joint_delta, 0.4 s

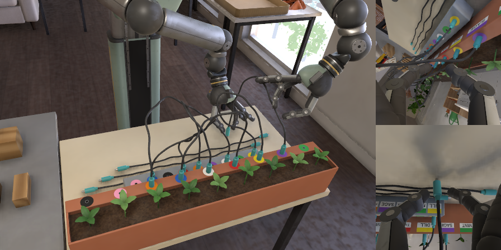R joints 79 -23 -115 76 -73 -42 93, 484 188 39, 60 4 -80, -15 99 -6, 28, tips 0 -23 145, 23 98 133, 0 22 146, -23 97 134. L joints 104 38 -123 62 -50 58 -20, 655 237 232, -6 -65 -76, 85 36 -37, 22, tips 0 21 145, 23 -103 129, 0 -19 146, -23 -102 129. Torso joints 751. Base. Camera 1162 -278 711, -70 32 -64, 36 93 7

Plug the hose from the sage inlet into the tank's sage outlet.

R493505505496503492489499t500500500i500504496m500500500r500504497 L501500500500499501500501t500500500i500499499m500500501r500500499 B500500500
